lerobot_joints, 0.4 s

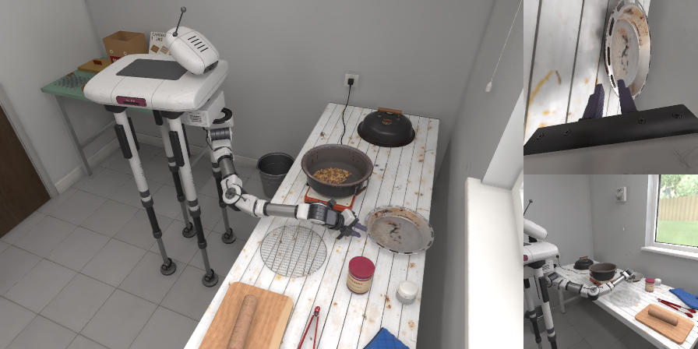R joints 66 73 -64 63 -85 62 -131, 912 -315 65, 71 36 -61, 54 28 79, 24. Torso joints 456. Base. Camera 847 -1322 1118, -23 75 -62, 96 27 -4
{"j1.pos": 65.6, "j2.pos": 73.1, "j3.pos": -63.6, "j4.pos": 63.4, "j5.pos": -85.3, "j6.pos": 62.5, "j7.pos": -131.4, "grip.pos": 22, "t1.pos": 456.4, "forward.pos": 0.0, "left.pos": 0.0, "turn_left.pos": 0.0}

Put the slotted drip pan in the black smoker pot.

{"j1.pos": 60.1, "j2.pos": 72.7, "j3.pos": -64.0, "j4.pos": 57.3, "j5.pos": -85.6, "j6.pos": 59.6, "j7.pos": -133.4, "grip.pos": 22, "t1.pos": 456.4, "forward.pos": -0.1, "left.pos": 0.0, "turn_left.pos": 0.0}
